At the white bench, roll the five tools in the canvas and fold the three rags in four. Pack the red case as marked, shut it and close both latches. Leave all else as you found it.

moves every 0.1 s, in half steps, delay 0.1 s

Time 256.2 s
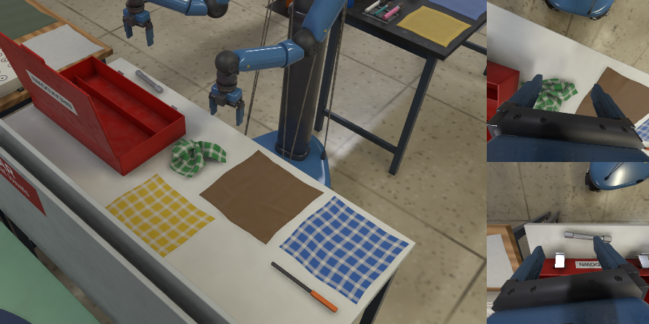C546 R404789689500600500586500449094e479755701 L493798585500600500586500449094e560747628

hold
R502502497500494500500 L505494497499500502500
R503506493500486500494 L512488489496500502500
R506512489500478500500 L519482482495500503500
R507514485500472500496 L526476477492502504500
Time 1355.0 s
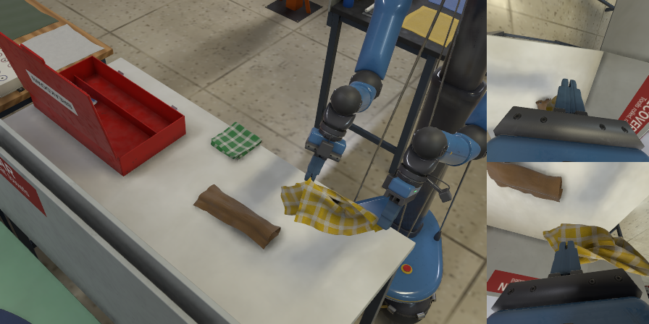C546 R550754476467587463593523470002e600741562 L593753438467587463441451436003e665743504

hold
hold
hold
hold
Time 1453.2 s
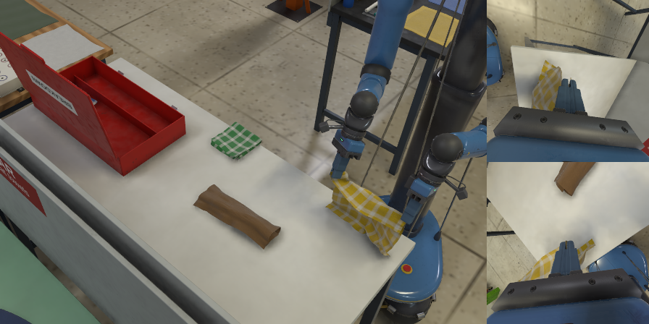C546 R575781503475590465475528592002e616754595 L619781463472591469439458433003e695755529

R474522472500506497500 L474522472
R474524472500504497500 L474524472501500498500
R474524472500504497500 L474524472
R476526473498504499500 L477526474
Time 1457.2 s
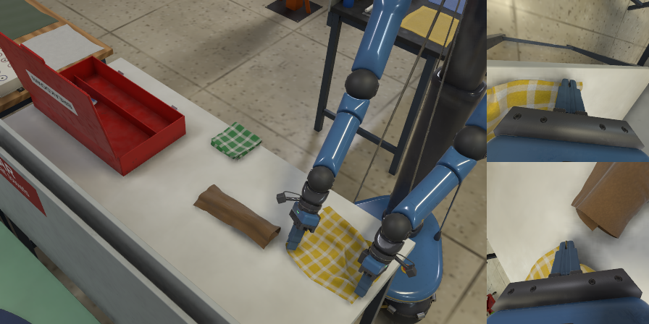C546 R544823469467584456477539589002e596738558 L591825432471590467440456433003e664741501

hold
hold
hold
hold
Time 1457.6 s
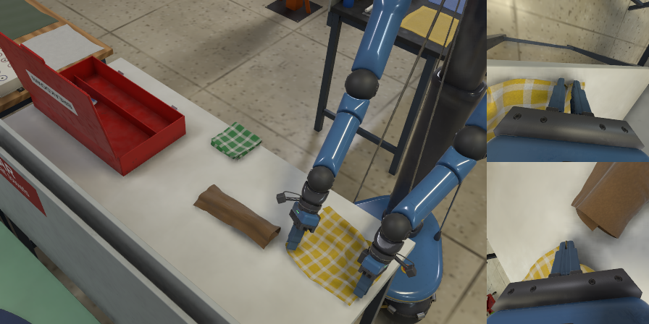C546 R544823469467583456477539589002e596738558 L591824432471590467440456433022e663741501

hold
hold
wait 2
L505490504503500500500
L509474507505500497500
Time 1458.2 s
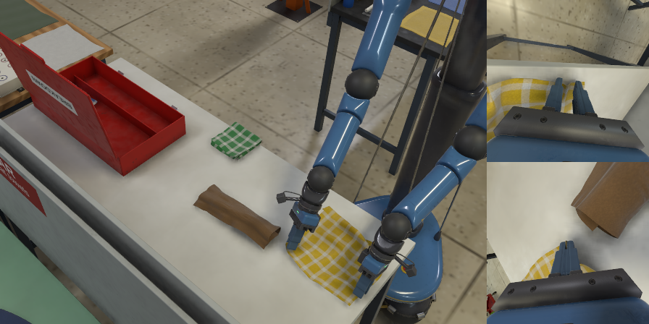C546 R544823469467583456477539589002e596738558 L591824433471590468439457433023e663741501

L511458512507500495500
L515450520508500493492
L516452531509500492500
L519458541510500490485
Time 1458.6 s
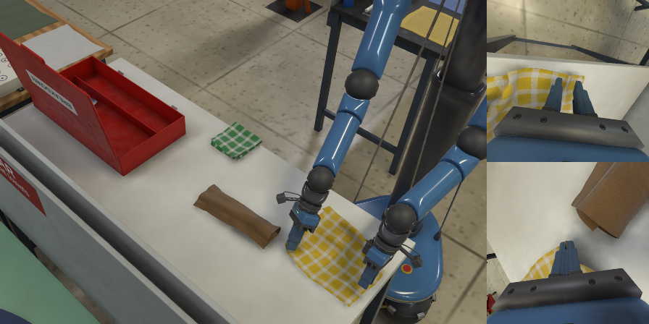C546 R544823469467584456477539589002e596738558 L594815436475593473438463431024e667744504

L519460543512500489500
L519462546512500489476
L518462545512500489500
L519464546513500490500
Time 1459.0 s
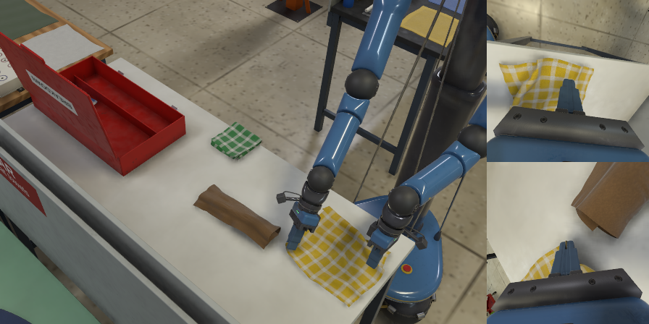C546 R544823469467584456477539589002e596738558 L599806446482597481435474428000e670746508

L511472550512500492500
L502486558509500492500
L497494562506500492500
L494494562508500493500
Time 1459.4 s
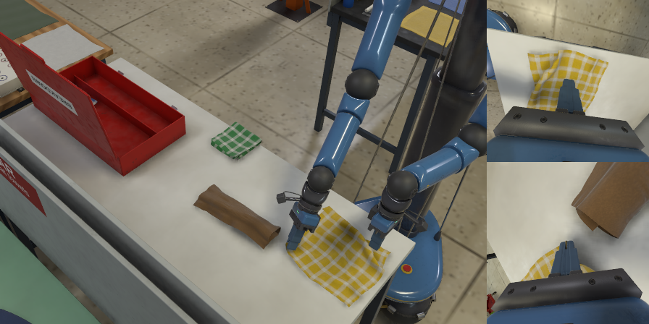C546 R544823469467584456477538589002e596738558 L601801458489599488434484427000e671748512

L494494562508500493500
L495496560507500495500
L497494559507500495500
L496494553507500495500
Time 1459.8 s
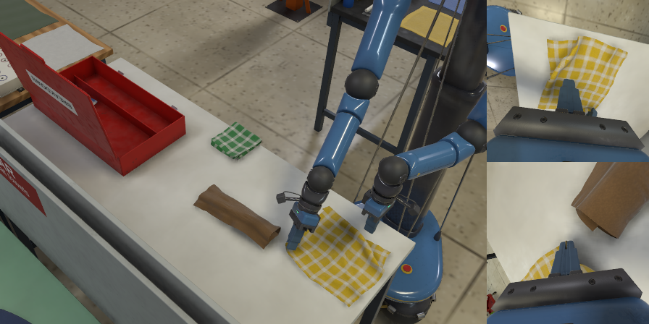C546 R544823469467584456477539589002e596738558 L599800471493600493434490426000e671749516

L496496543507500495500
L498498532
L499498517501500498500
hold
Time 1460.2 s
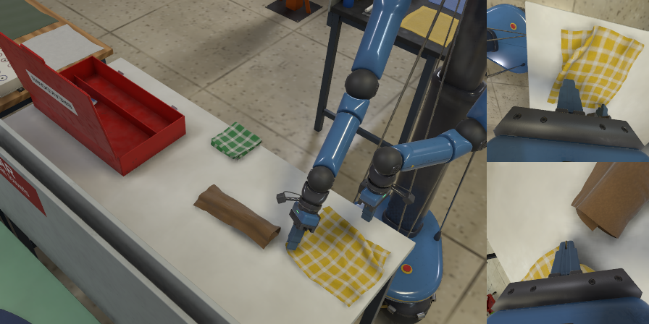C546 R544823469467583456477539589002e596738558 L599799480496600496433495426000e671749518

L500500500
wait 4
L498498499
hold
hold
